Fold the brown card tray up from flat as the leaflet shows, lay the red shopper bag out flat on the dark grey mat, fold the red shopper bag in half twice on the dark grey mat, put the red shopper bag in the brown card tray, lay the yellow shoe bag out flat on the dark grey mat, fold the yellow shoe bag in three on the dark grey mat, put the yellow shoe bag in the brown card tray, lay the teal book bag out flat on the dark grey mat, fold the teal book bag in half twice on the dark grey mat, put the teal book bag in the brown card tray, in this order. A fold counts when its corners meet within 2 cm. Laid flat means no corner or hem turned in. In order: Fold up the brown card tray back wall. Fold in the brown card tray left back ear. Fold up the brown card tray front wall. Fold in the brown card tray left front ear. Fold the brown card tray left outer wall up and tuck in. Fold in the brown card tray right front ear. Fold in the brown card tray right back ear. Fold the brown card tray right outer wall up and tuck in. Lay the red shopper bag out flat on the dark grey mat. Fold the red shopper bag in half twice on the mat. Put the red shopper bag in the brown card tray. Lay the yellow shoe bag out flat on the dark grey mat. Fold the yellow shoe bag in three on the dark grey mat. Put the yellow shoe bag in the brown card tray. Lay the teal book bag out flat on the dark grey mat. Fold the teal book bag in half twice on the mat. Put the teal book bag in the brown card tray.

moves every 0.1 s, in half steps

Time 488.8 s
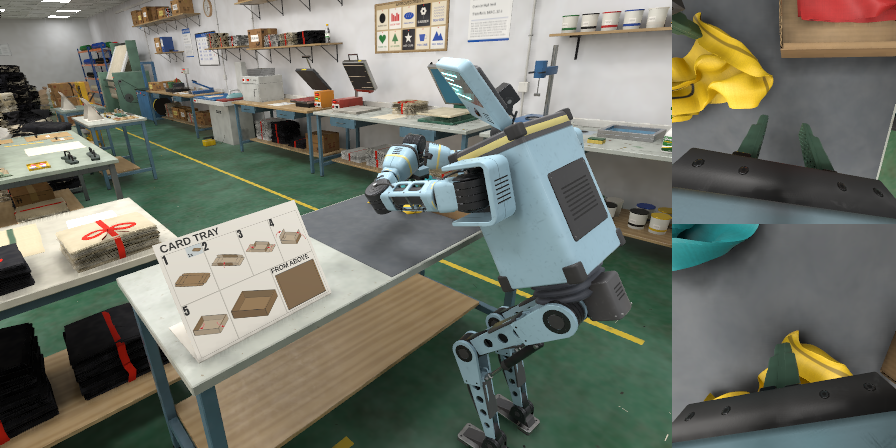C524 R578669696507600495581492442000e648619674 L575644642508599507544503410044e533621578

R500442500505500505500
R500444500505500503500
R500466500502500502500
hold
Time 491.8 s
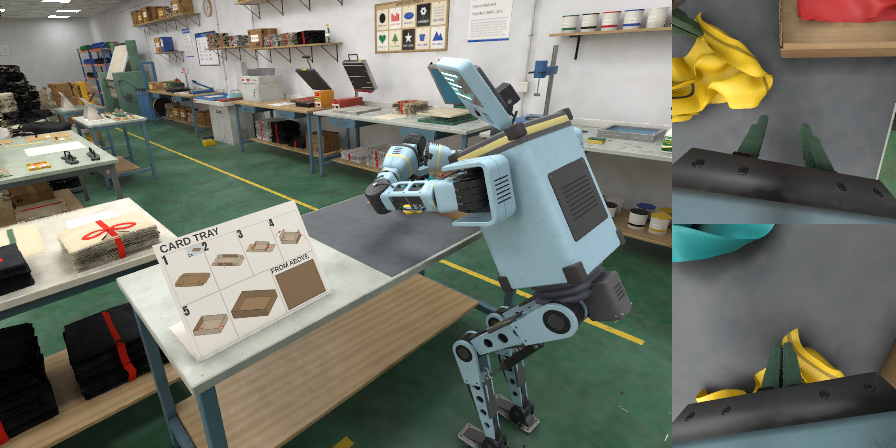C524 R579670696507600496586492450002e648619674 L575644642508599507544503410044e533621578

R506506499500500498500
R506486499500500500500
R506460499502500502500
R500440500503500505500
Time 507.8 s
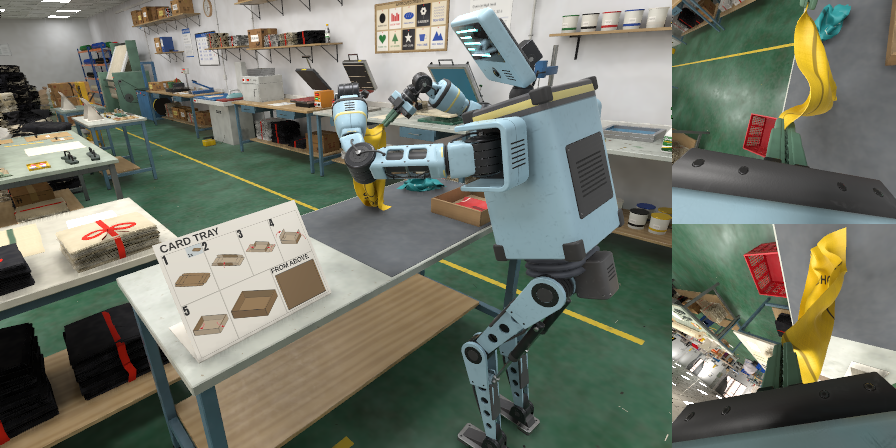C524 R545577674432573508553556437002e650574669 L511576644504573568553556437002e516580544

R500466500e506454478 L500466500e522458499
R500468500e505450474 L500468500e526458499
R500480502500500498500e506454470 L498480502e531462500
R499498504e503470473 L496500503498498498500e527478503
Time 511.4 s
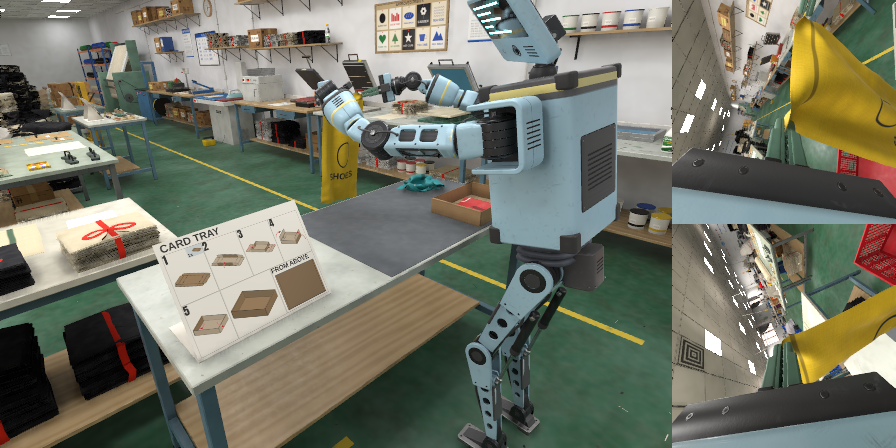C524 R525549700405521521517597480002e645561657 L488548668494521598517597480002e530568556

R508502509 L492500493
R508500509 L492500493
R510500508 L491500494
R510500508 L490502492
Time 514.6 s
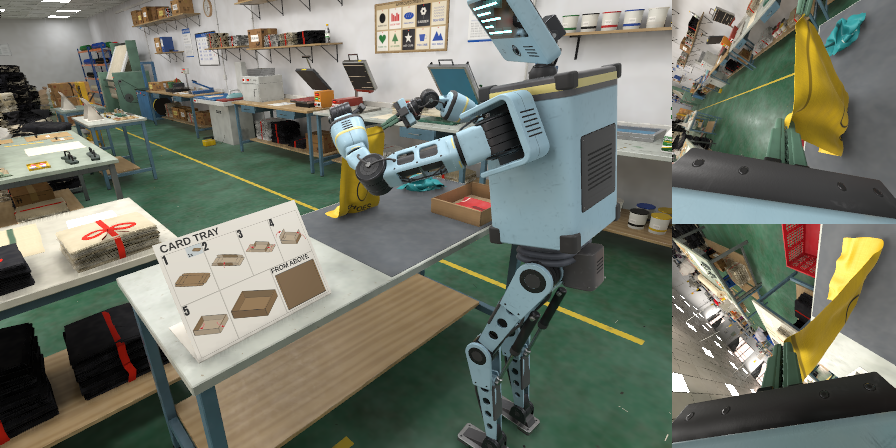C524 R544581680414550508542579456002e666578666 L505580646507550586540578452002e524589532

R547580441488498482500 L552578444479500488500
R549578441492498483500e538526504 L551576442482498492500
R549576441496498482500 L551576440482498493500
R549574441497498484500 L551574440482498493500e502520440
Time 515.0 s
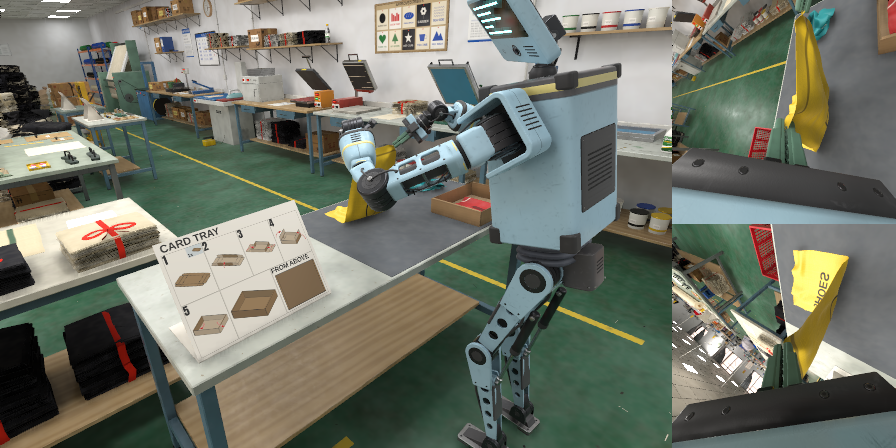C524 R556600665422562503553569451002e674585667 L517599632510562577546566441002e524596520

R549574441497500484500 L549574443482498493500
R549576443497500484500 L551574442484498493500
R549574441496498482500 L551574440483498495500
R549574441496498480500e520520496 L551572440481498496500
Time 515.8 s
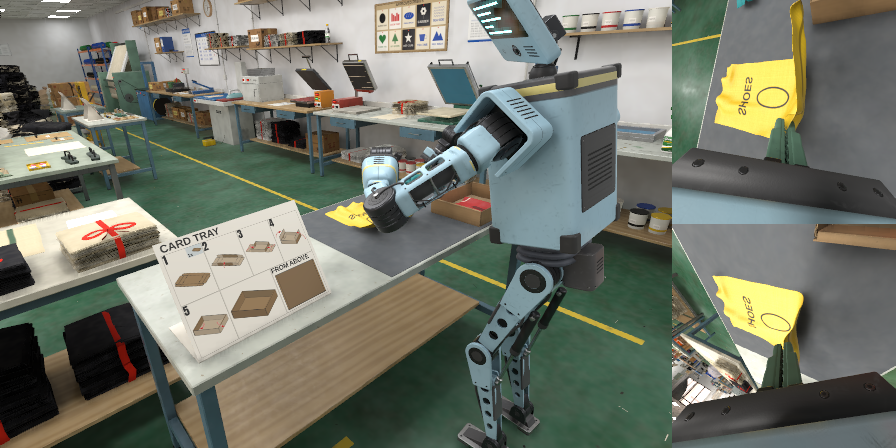C524 R578632639443582498572549450002e683597664 L540631606511582556553543427002e528603500

R552570438499494474500e494518489 L552572438471496498500
R552570438498494472500e490516490 L552570438471498500500
R551568440500494471500 L553568440473498499500
R548564445501494473500 L547562443473498499500
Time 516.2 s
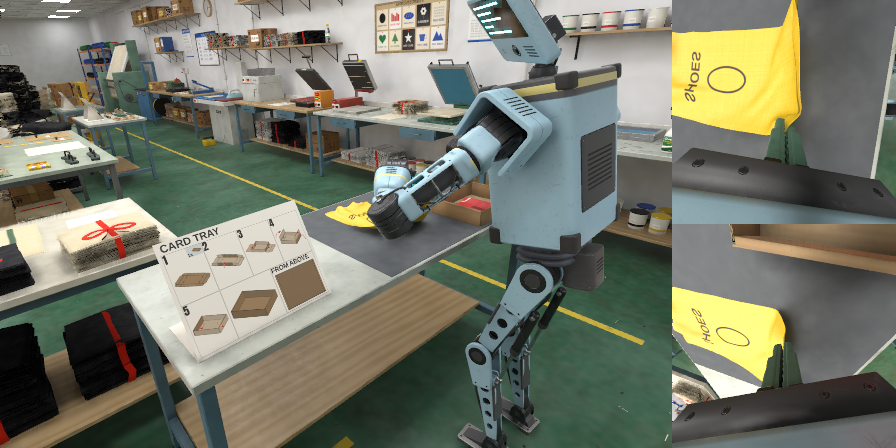C524 R590648625461592496582533453002e681601661 L551647592510592538555527421002e530606496

R541554451501492477500 L543552450476500501500
R538548455501492477500 L538546457476502503500
R535542460501492477500 L535544460478502504500
R533540461504492479500 L535542460478502504500
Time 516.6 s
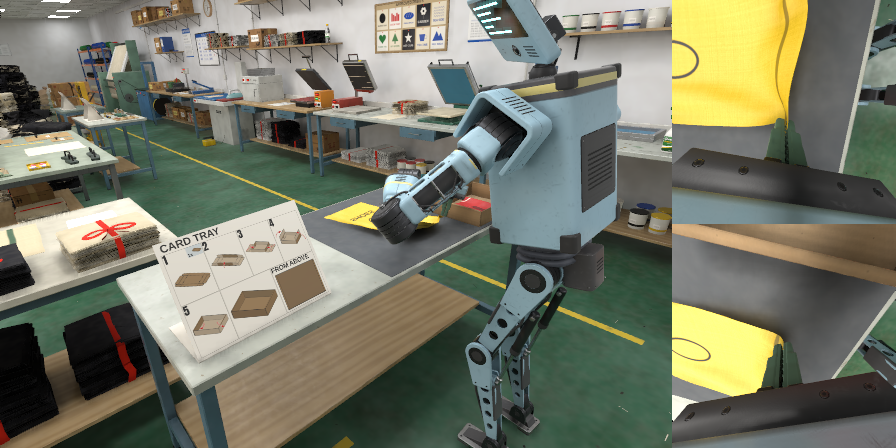C524 R598659615478597495589518458002e677606657 L559658582508597521554514417002e533610496

R532542459504490479500e474512483 L537542460477500505500
R535542460503490477500e474510483 L535540460477500505500
R532538465502492479510e476514483 L531538463480502504510
R520524477501496487507 L520524477488502502507
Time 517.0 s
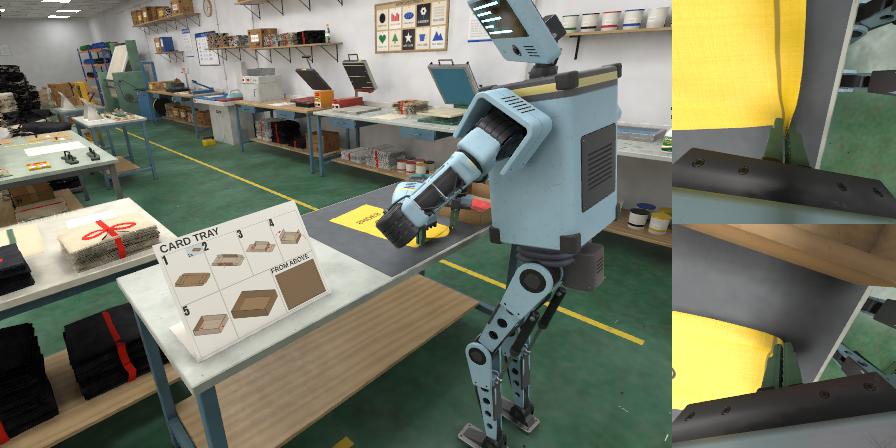C524 R605668607494600497594505465006e672609654 L567667573504600505554502416011e536614499

hold
hold
R498500500498500500506 L498500500500500500506
hold
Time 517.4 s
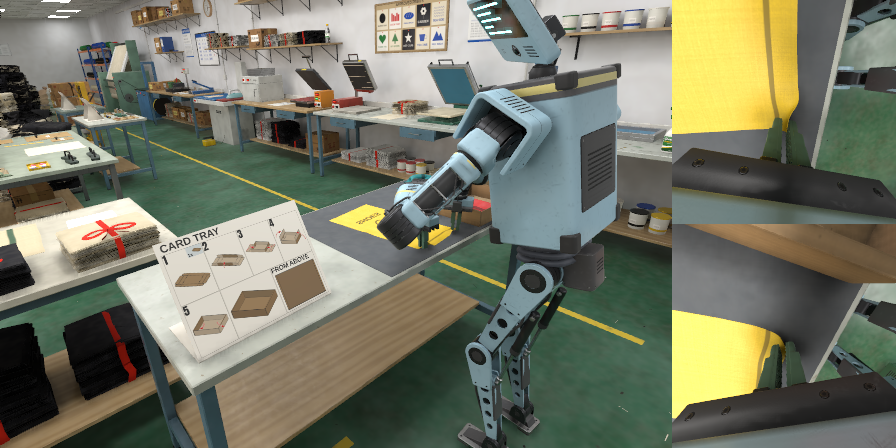C524 R606669606496600497594503466008e671610653 L568668572504600503553501415007e536615499

R500500500
hold
R504500499500500500503 L502500498
R516500497 L509500486
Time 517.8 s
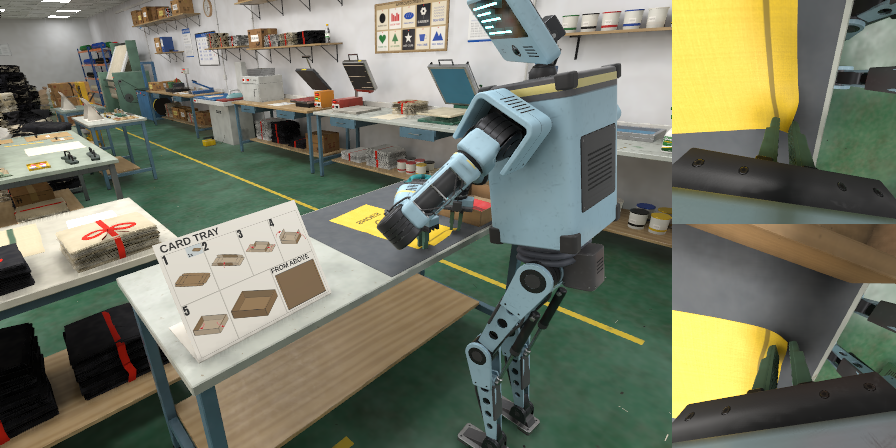C524 R607669606496600496594503466016e672610653 L568668572503600503553501415013e536615499

R527500494 L517500476
R531504493 L519504474500500500503
R529504494500500500514 L516502476500500498517
R518478496 L509478484
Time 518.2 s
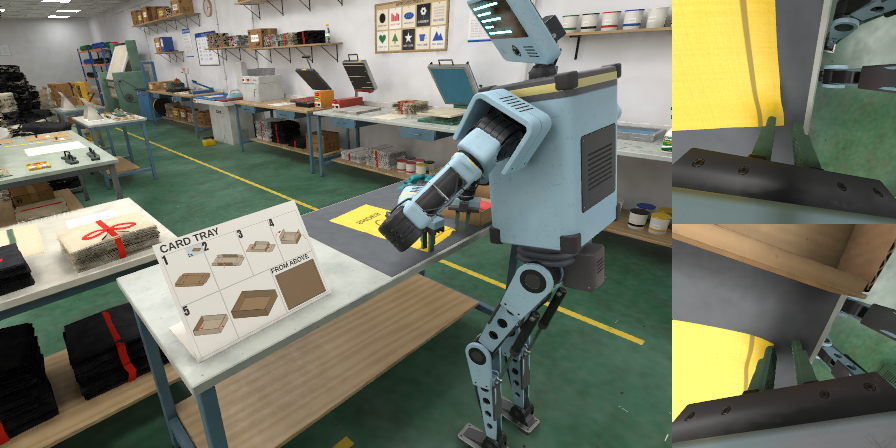C524 R613669604496600496594503466030e676610654 L571668567504600503553501415030e537614495

R506448499500500500514 L503448495500500500514
R498434500 L498434502
R500438500 L498438500
R500462500 L500462500
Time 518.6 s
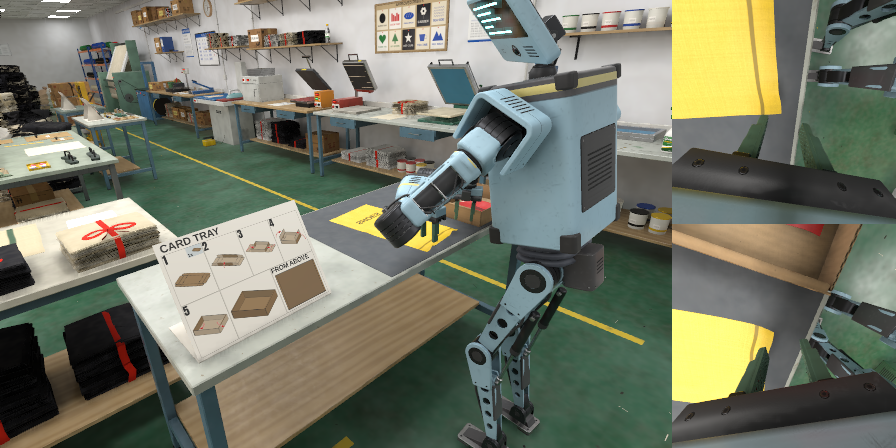C524 R613657604495600496594503466044e675607656 L571656566504600504553501415044e534611496

Re491488504
hold
R500500500
hold
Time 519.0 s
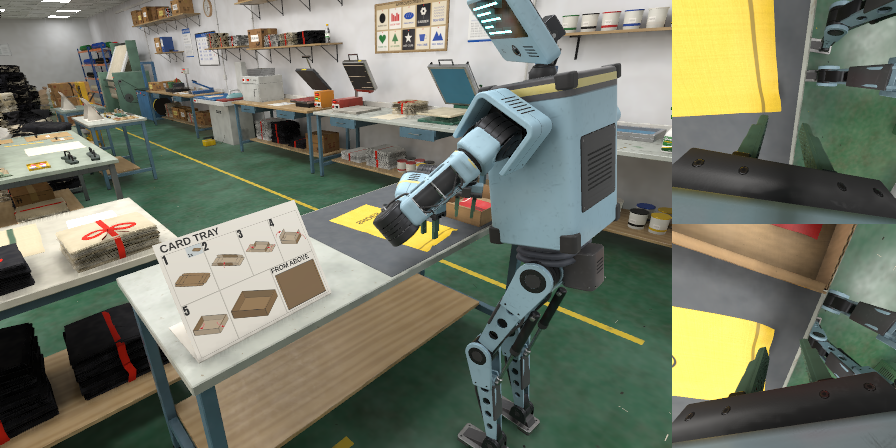C524 R613655604496600496594503466044e674605657 L571654566504600503553501415044e534611497

hold
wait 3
R496496499502468500500
R492492500504436499500
R488490500504426499500
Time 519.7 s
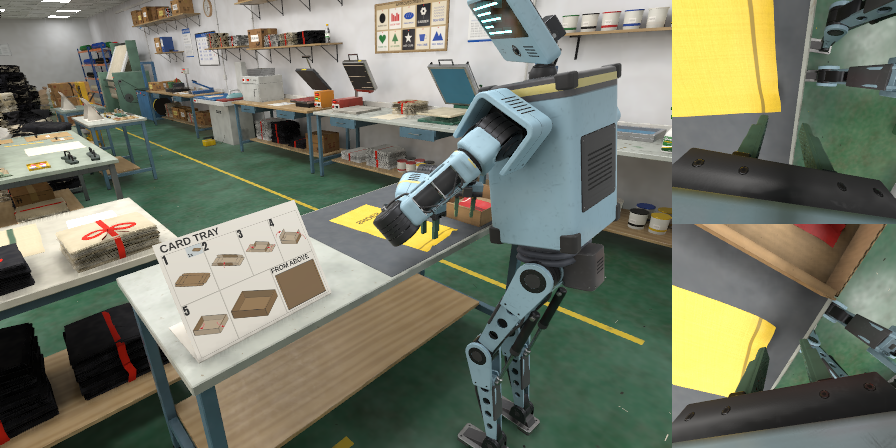C524 R613654604496600497598503482044e672603658 L572654566504600503553501415044e534611497

R490490500502428500500
R489490498502428500500
R492490500502426500500
R492490500502426500500
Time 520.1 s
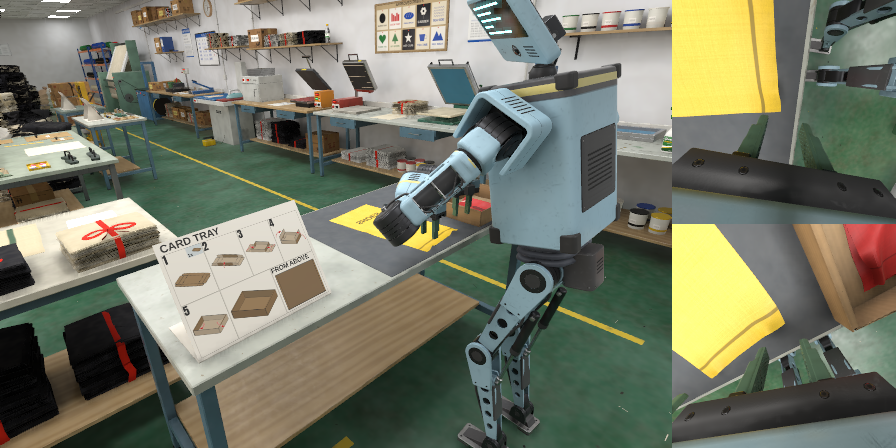C524 R610652604499600497590503543044e667597660 L572654566504600503553501415044e534611497

R492492500502426500500e477466507 L500502500500502500500
R492494500502426500500 L500502500500504500500
R492496502502426500500 L500502502500506500500
R494498501502424500500 L500502502498508500500
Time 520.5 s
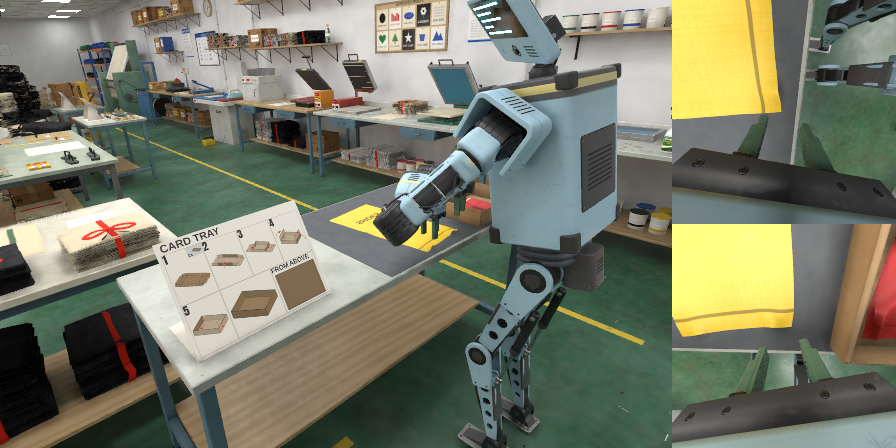C524 R609651604500600498552501585044e662590661 L572654566504600503551501414044e534611497

R495500503502424502500 L500502502498508502500
R495502503502428500500 L498502502500510502500
R496504503500434500500 L498502500500512500500
R498504502500434500500 L498502500500512500500
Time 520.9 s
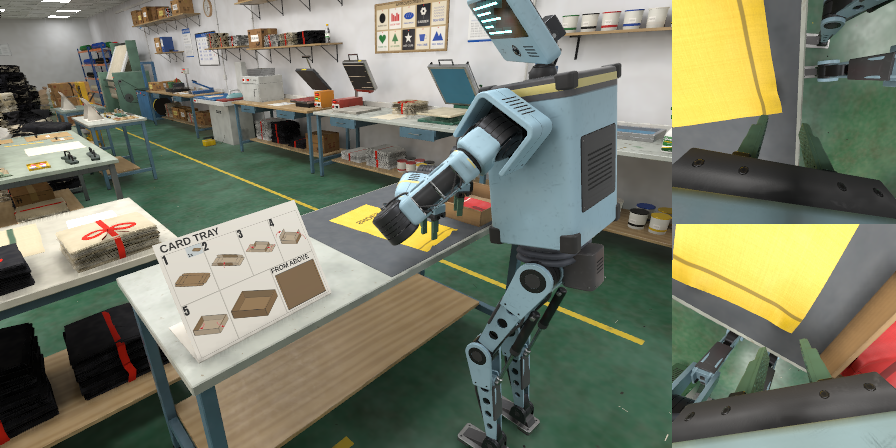C524 R608651605500600499500501600044e660586661 L571655567503600502544500410044e533611498

R498506502500434500500e490478502 L498502502500512502500
R498508502500434500500 L498502502500514502500
R499508504500432500500 L500504502498516502500
R500510502500432500500 L500504502498518502500
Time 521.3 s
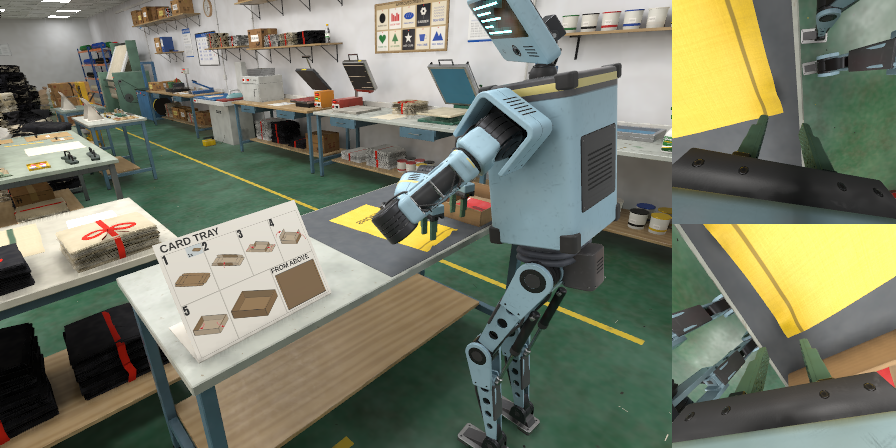C524 R607653605500600500451500587044e658582662 L571656567502600501534501406044e533611499

R501510504500432500500 L498504502500518502500
R501512504500430500500 L498504502500518500500
R499512504500430500500 L498504502498518500500
R499512504500432500500 L498504502498520502500
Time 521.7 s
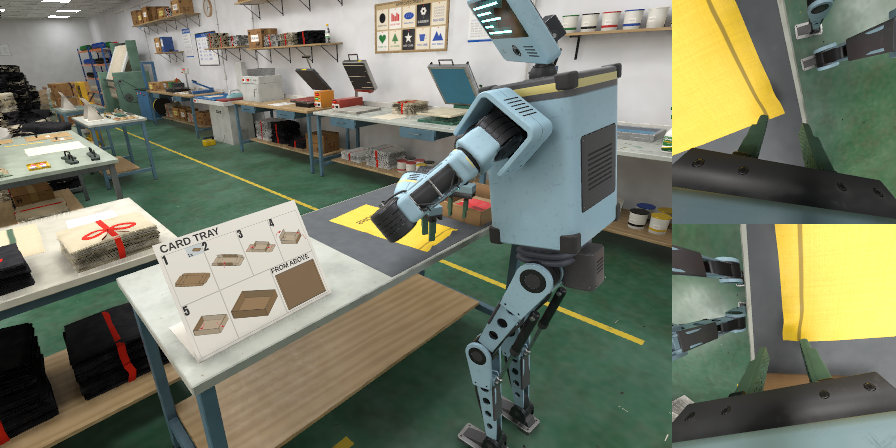C524 R607655606500600500414500551044e657579662 L571656568502600501521500402044e532610501

R501512504500432500500e492482500 L498504502500520502500
R503512504500432500500 L498504502500518502500
R501510504500436500500 L496504503498516502500
R500508502500460500500 L498504502498510500500
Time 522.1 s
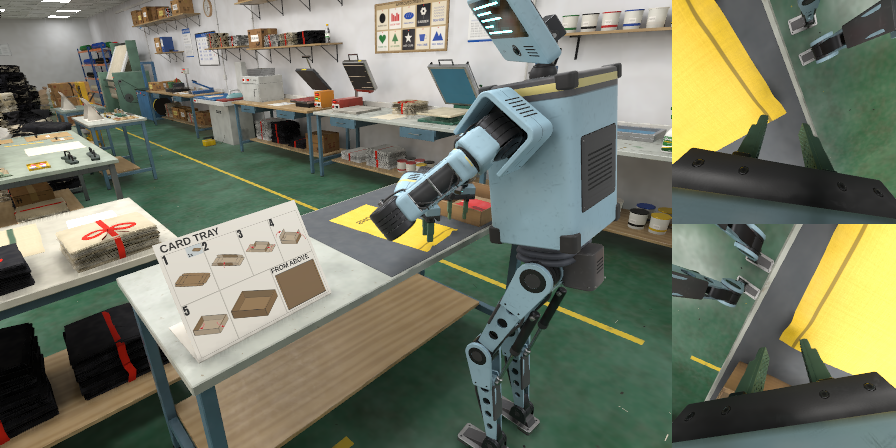C524 R608658607500600500400500503044e655576662 L570657568500600500507500400044e532609502

L500500500500504500500
hold
L502500500
R500504500 L500506500
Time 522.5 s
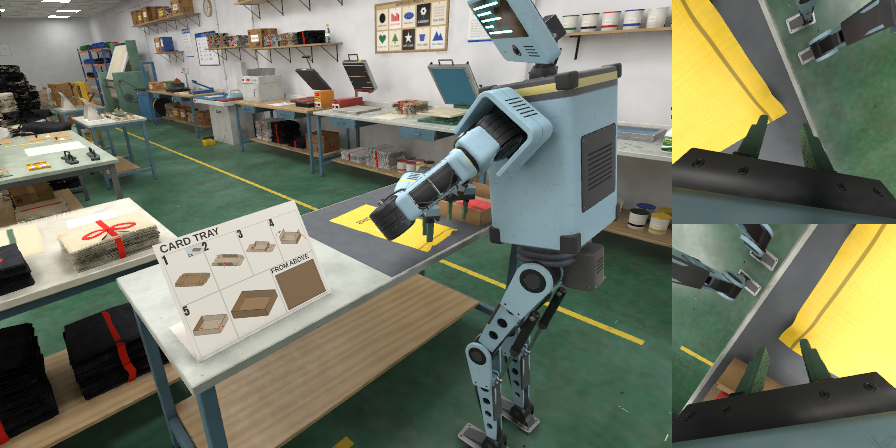C524 R608658607500600500400500497044e655576662 L570657568500600500505500400044e532609502

R503526504498500502500 L500528500502500500500
R506550507499500506500 L500550498506500501500
R505554505 L502552498
R500542502 L502540498
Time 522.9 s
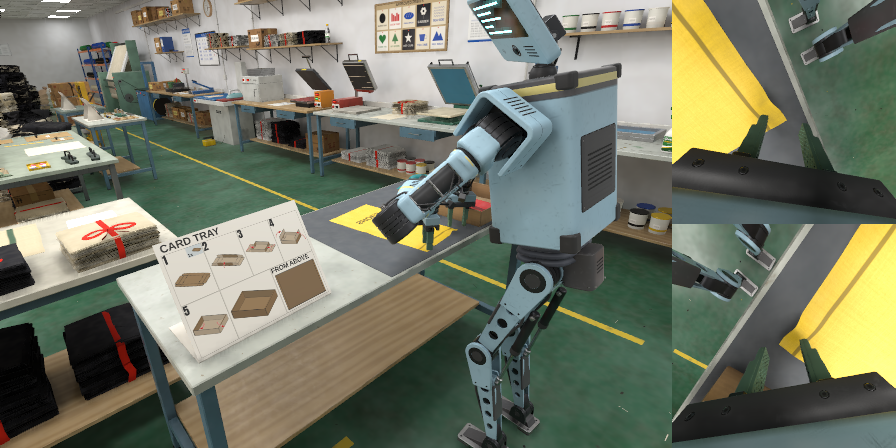C524 R608666608498600500400498497044e657581662 L571665568500600502505502400044e534611499

R500530500 L500530500
R500520500 L500522500
R500510500
L500506500
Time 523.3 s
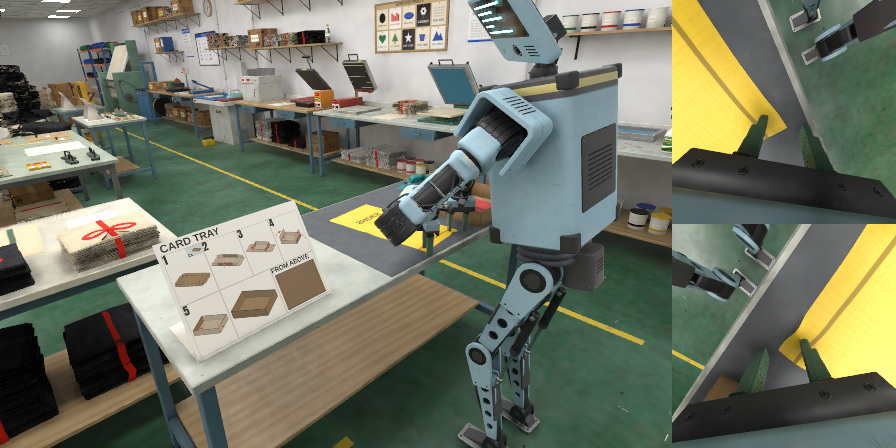C524 R608671608497600500400497497044e657583661 L571670568499600502505502400044e535612499

hold
hold
R496506501500500502496 L499506504502500500495
R492506500500500502488 L500506508502500500488
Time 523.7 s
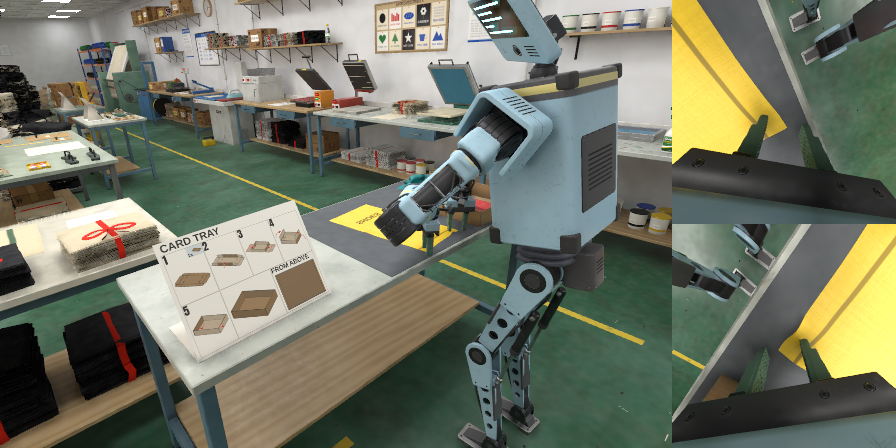C524 R608671608498600500400498497044e657584661 L571670568499600502505502400044e535612499

R488506500 L499506513
R486506501498500502491 L499506515504500499491
R486506501499500504500 L499506515
R488506500501500504490 L499506513504500499490
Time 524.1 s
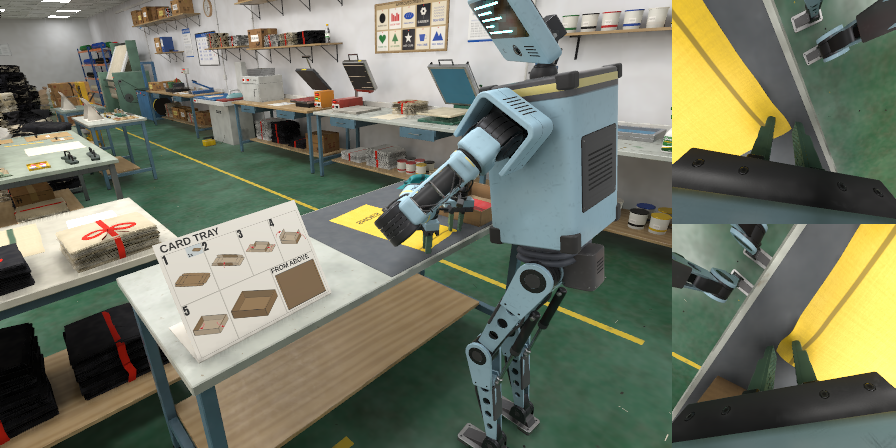C524 R607671608496600500400496497024e656584660 L571670570499600503505503400025e535613500

R486506501501500504490 L499506516506500499500
R488506500499500506493 L499506513506500499492
R486506501499500506494 L499506515508500500492
R486506501499502506495 L498506511506500501495
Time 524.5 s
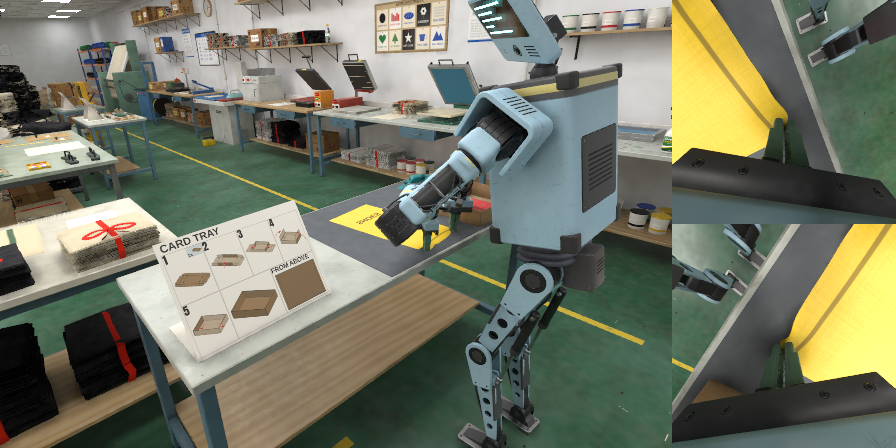C524 R605671608493600500400493496004e656584660 L571670572499600507505507400005e535613500

R488506500 L499506513
R490506502500500502500
L498506509
R494502501 L497502507
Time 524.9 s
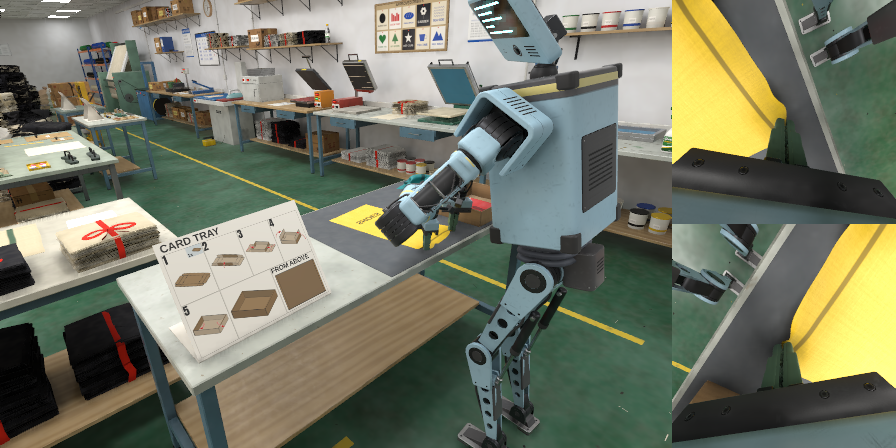C524 R604671608492600500400492497002e656584660 L571670573499600508505508400002e535613500

R494488501500500498500 L499486506498500498500
R496470501499500496500 L499468504496500499500
R498458500501500494500 L500458502494500499500
R502458500501500494500e488468502 L500460500494500499500
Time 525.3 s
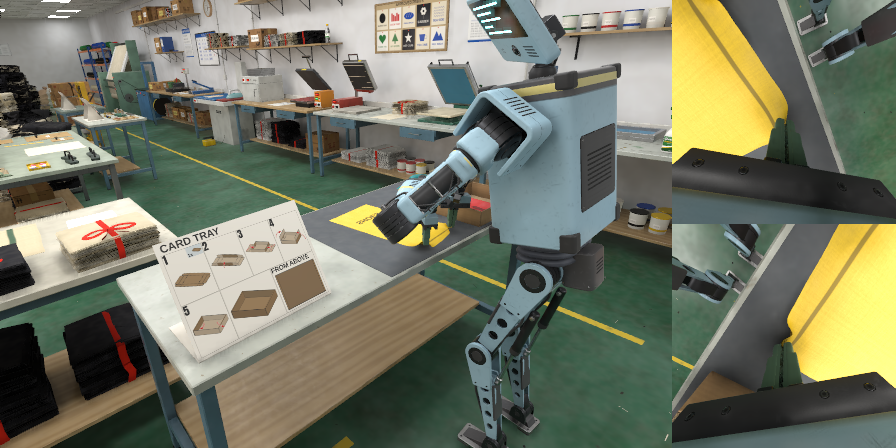C524 R603666608494600500400494497002e655581661 L570665574500600506505506400002e534612503

R502476498 L500476500
R500494500500500498500 L500492500498500500500
R500500500
hold
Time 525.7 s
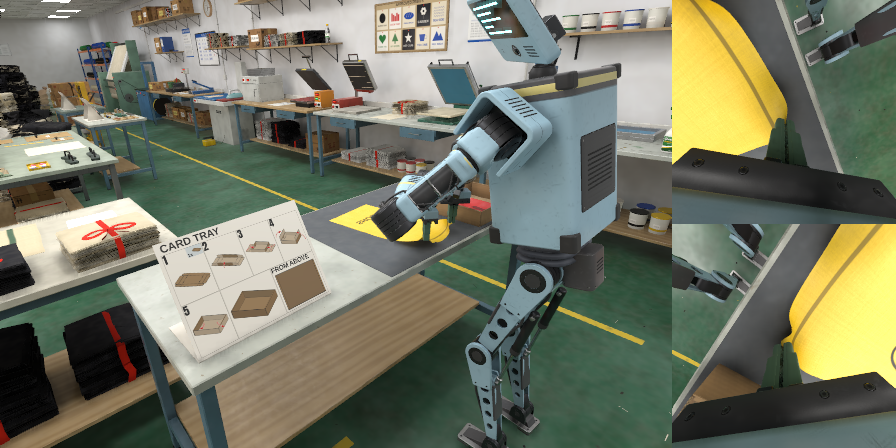C524 R603662608496600500400496497002e654578661 L570661574499600504505504400002e533611504

hold
hold
R485474515493528504500 L484474513499480494500
R470446531487554507500 L467446529498460488500
R461434541484562510500 L457436540497454486500
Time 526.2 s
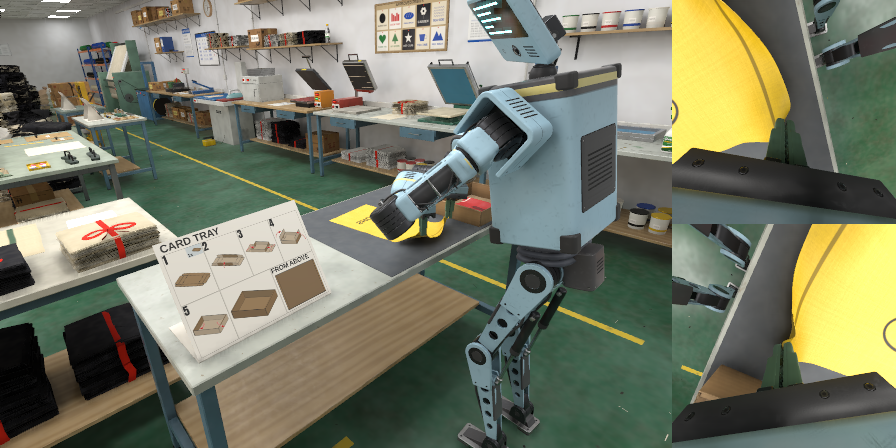C524 R600656611493600496402494517002e658576663 L567655577503600503520503402002e532610506

R458440543484560510500 L454440542495456487500
R447440550486560509500 L447442548495456487500
R440442555485558507500 L440444553498456488500
R438456558487554507500 L438458556498458490500
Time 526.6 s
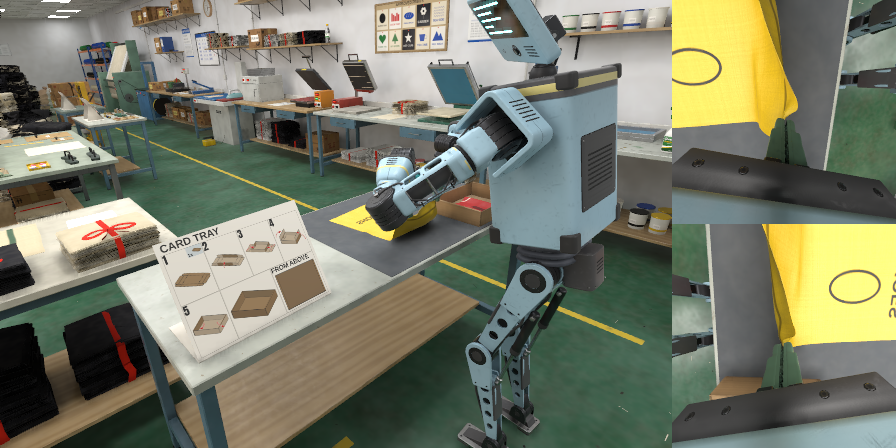C524 R588642622483598490420493560002e663573666 L556642587512599503551497414002e529606513

R437474560489550506500e496492499 L438476558496460491500e485470538
R438508558491546504500 L438506558494460493500e490476539
R440538557492542502500 L438536556493462497500e504496540
R442560555494538499500 L442560553491462498500
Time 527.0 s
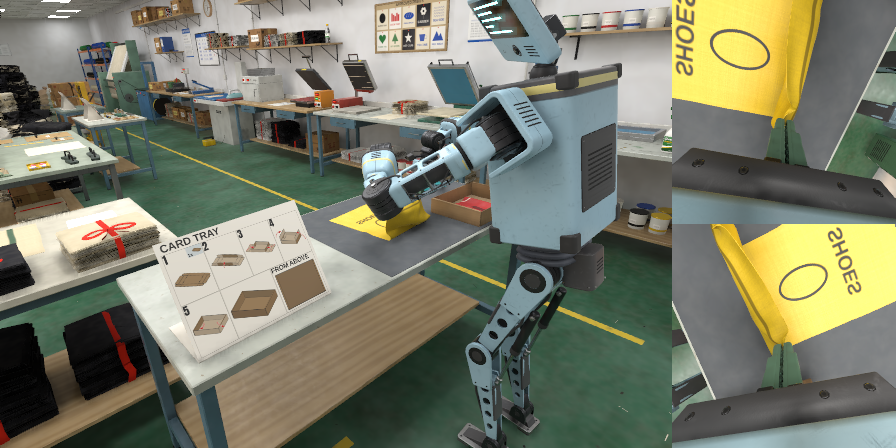C524 R575643635477597490447497585002e660575665 L542643600517598503574489434002e528603522

R440562555494536501500 L442562555493464497500
R440568555496534499500 L442566553493466497500
R444566555496528499500 L442566553494470499500
R452552545498518500500 L452554545496480501500
